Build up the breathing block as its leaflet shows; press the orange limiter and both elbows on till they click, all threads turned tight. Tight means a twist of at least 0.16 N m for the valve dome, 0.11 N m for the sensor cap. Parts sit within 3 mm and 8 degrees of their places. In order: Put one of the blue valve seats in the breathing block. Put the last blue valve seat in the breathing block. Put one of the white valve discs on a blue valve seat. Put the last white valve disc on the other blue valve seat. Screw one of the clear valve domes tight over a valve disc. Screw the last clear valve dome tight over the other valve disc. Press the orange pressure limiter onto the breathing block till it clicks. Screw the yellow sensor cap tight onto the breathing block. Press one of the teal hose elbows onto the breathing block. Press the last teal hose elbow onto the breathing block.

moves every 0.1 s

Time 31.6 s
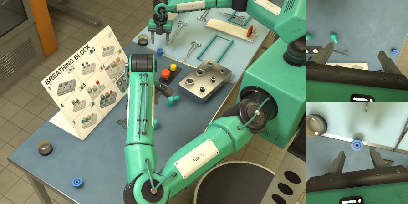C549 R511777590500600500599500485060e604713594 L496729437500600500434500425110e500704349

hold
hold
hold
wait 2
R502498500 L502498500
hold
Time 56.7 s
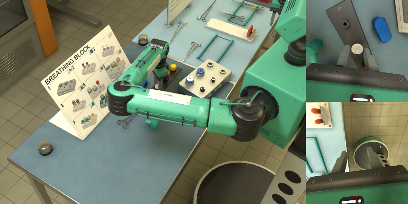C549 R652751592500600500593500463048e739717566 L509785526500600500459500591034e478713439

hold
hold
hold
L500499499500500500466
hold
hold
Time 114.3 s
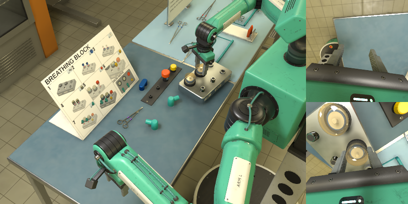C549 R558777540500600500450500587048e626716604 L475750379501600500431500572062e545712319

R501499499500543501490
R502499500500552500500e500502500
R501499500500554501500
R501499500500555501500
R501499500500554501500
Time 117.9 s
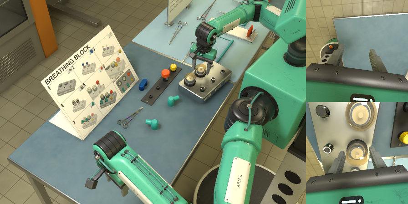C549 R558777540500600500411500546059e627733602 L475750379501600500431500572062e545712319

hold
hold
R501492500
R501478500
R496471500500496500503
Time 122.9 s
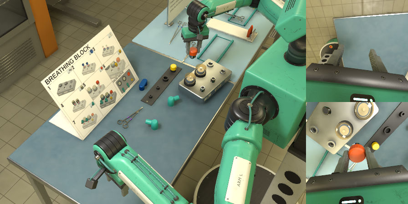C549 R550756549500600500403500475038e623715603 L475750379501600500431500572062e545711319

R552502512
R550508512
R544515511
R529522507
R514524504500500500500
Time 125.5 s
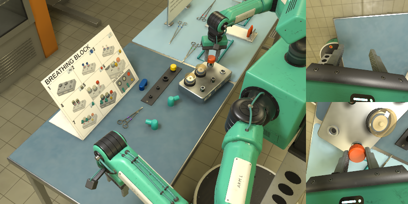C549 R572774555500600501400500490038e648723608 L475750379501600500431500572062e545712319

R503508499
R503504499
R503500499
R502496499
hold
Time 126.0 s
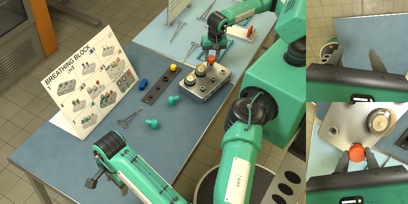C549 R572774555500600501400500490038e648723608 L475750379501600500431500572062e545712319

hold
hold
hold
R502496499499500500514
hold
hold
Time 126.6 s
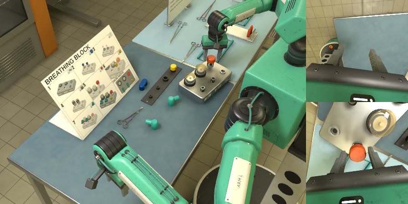C549 R572773554500600500400500491052e648723608 L475750379501600500431500572062e545712319

hold
R501491500500499500500
R500476500500498500500
R490474500500493500500
R473486501500484500500
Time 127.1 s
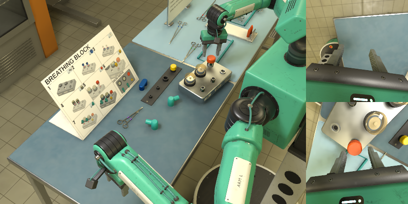C549 R568765555500600500402500482052e646720608 L475750379501600500431500572062e545712319

R457495502500476500500
R450499502500472500500
R448500502500471500500
R447499503500470501500
R450503503501470501500
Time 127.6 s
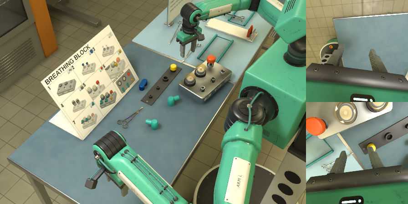C549 R540764556501600499424500435052e623719603 L475750379501600500431500572062e545712319

R455513502501471501500
R465522502500474501500
R480527502500479501500
R493522501500486501500
R500511501
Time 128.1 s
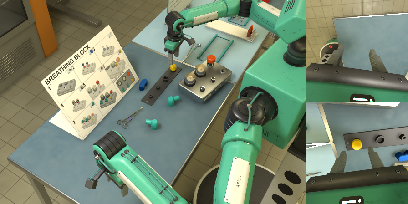C549 R527776556501600499454500411052e611723597 L475750379501600500431500572062e545712319

hold
R501499500
hold
R501505500
R502515500
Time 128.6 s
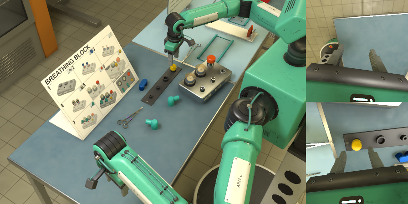C549 R527777556500600500454500411052e611724597 L475750379501600500431500572062e545712319

R503520500
R502517500
R501512500
R501510500
R502509500
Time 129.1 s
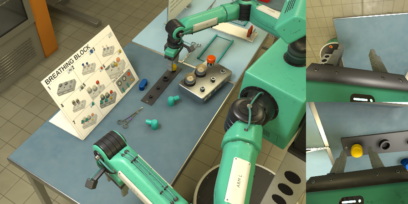C549 R527786556500600500454500411052e611728596 L475750379501600500431500572062e545712319

R502506500
R501503500
R501501500
hold
hold
hold
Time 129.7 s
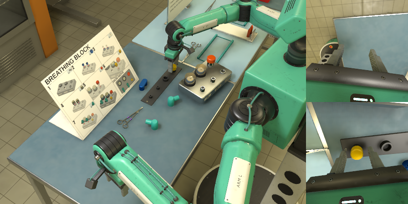C549 R527787556500600500454500411052e612729596 L475750379501600500431500572062e545712319

R501499500500499500460
R501499500500499500460
R501499500500500500460
R501499500500500500490
R502491500500498500490
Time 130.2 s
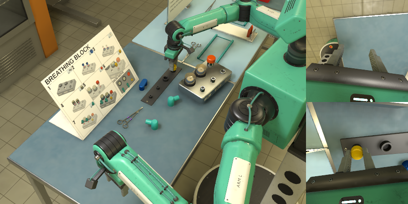C549 R527787556501600500455500411027e611729596 L475750379501600500431500572062e545712319

R503477500500494501490
R506463499500487501500e501479504
R509453498500479500500e502472505
R517453496500474500500
R530462492500471500500
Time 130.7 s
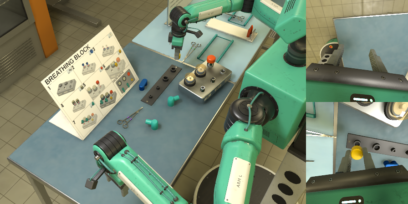C549 R533766555499600500489500401027e614718599 L475750379501600500431500572062e545712319

R542475490500471499500
R550489489500472499500
R554498487500471499500
R555501486500471499500
R555501486500471499500
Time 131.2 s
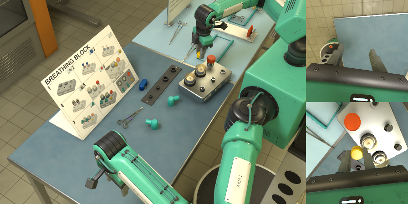C549 R560762548500600501542501409027e630716605 L475750379501600500431500572062e545712319

R555501486499471499500
R553504487499471499500
R551510488500472499500
R540518490500475499500e527508503
R524526494500479499500e517512501
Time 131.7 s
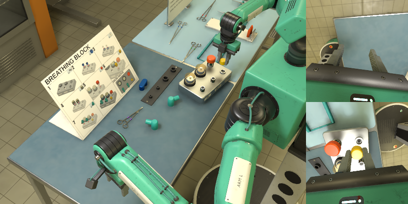C549 R584767542500600500581500441027e648718608 L475750379501600500431500572062e545712319

R510522498500487500500e509511500
R504511499500494500500e503505500
hold
hold
hold
R501504501
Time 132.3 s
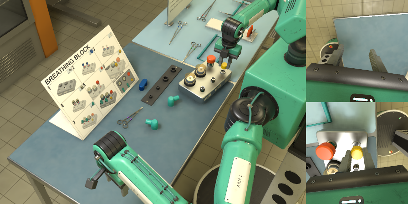C549 R585772542501600500586500449027e650721608 L475750379501600500431500572062e545712319

R501509502
R501510502
R501507501500501500500
R502505500500505500500
R502505500500508501500
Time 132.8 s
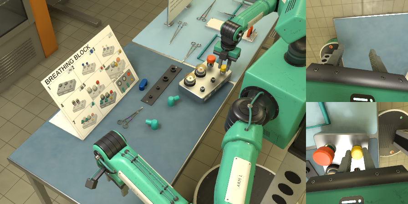C549 R585776543501600500584499446027e651723608 L475750379501600500431500572062e545712319

R501504500500506501500
R502504500
hold
hold
R502504500500520500500
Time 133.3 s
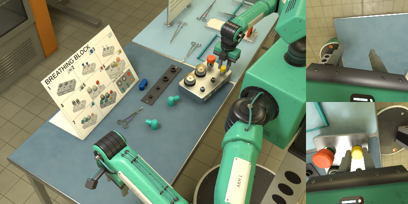C549 R585777542500600500579500439027e651724608 L475750379501600500431500572062e545712319

R502504500500541500500
R502504500500549500500e501506500
R502504500500550500500e501505500
R502504500500550500500e500506499
R502504500500550501500e502508499
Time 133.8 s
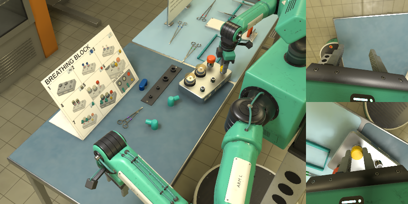C549 R585777543501600500500500400027e651726608 L475750379501600500431500572062e545712319

R502504500500550501500e502507499
R502504500500550500500
R502504500500549500500
R502504500500550500500
R502504500500550500500
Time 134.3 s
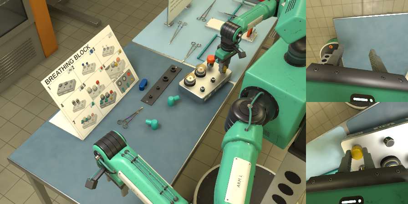C549 R585777543501600500420500440027e652730607 L475750379501600500431500572062e545712319

R502504500500549501500e500505498
R502504500500549501500
R502504500500550500500
R502504500500550500500
R502504500500546501500
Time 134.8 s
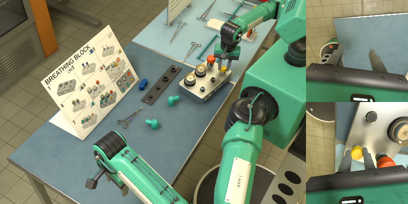C549 R585777543501600500404501527027e652733607 L475750379501600500431500572062e545712319

R502504500500529500500
R502503500500511500500
hold
hold
R502503500500500500514
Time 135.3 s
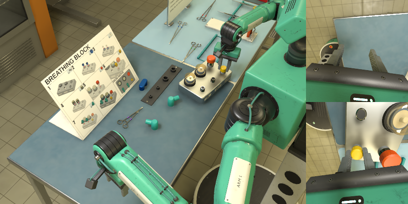C549 R585777543500600500410501543027e652734606 L475750379501600500431500572062e545712319

hold
hold
R501500499
R501499499500496500500
R501499500500477500500e499494501
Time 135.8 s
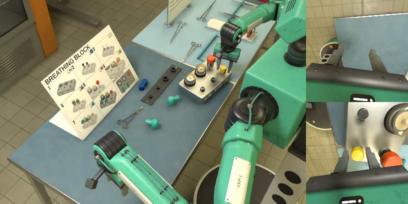C549 R585778542501600500409501541041e652734606 L475750379501600500431500572062e545712319

R501500500500456500500
R501500500500446500500
R501499500500446500500
R501499500500445500500e499492502
R502500500500444500500
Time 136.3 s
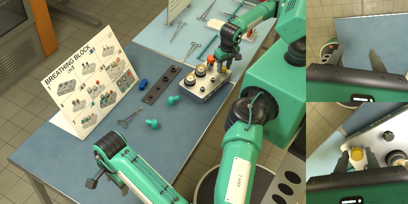C549 R585778542501600500413501450041e652731607 L475750379501600500431500572062e545712319

R502499500500445500500
R501499500499445500500
R501500500499445500500e500492501
R501500501500445500500
R501499501500445500500
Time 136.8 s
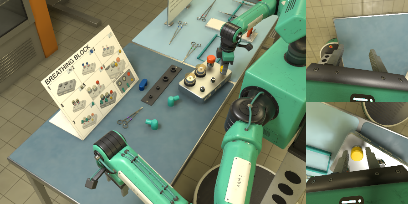C549 R585778543501600500509500400041e651727608 L475750379501600500431500572062e545712319

R501499500500445500500
R502499500500445500500
R502500500500445500500e500493501
R501500500500445500500
R501499500499445500500
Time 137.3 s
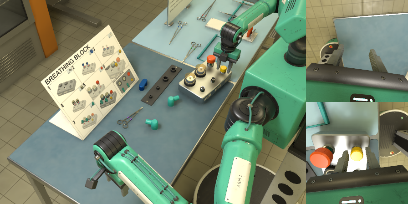C549 R585778542500600500591500458041e651724608 L475750379501600500431500572062e545712319

R501499500499445500500
R501500500500445500500e499493501
R501500500500445500500
R501499500500445500500
R502499500500445500500
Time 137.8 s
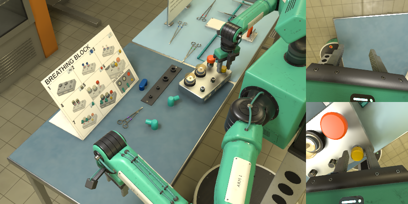C549 R585778543500600500582500557041e651722608 L475750379501600500431500572062e545712319

R502500500500445499500
R501500500500445499500e497492501
R501499500500445500500
R501499500500445500500
R502500500500449500500
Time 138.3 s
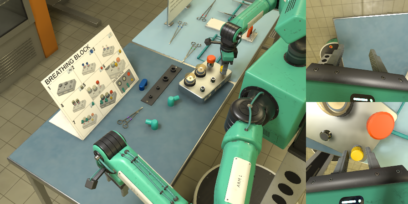C549 R585778542501600500493500600041e651719609 L475750379501600500431500572062e545712319

R501499500500467500500
hold
hold
R501500500500500500460
hold
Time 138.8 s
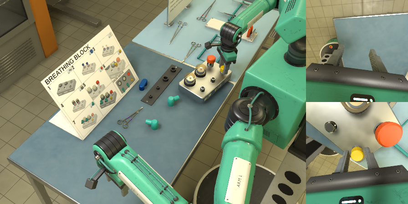C549 R585778542501600500474500597037e650718609 L475750379501600500431500572062e545712319

hold
R502499500
R502499500500504501500
R502499500500522501500
R502499500500541500500e500501500
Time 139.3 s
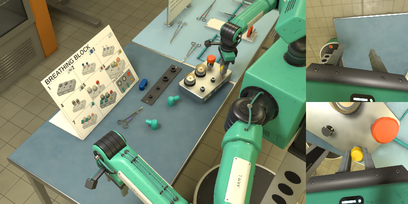C549 R585778543501600500496500600027e651719609 L475750379501600500431500572062e545712319

R502499500500550500500
R502499500500552501500
R502499500500551501500
R502499500500551500500e499503499
R502499499500552501500
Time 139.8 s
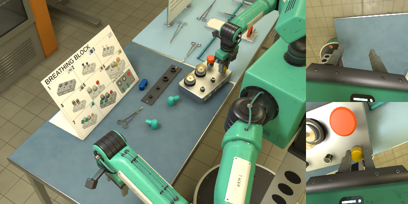C549 R585778543501600500574500567027e651721608 L475750379501600500431500572062e545712319

R502499499501551501500
R502499499500552500500
R502499499500551500500e500503500
R502499499500551500500
R502499499500551501500
